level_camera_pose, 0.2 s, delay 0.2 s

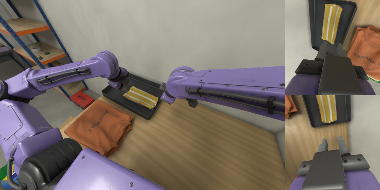R 115 360 321, 0 85 52, 45 -47 76, 36. L -85 361 391, 23 88 41, -44 47 -76, 36. Base. Head 22 48. Camera 1446, 0 74 67, 100 0 0
R529590330500585552545453576036 L479590348523588541456547424036 B500500500 E500500

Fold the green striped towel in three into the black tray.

L478590348 B467498572
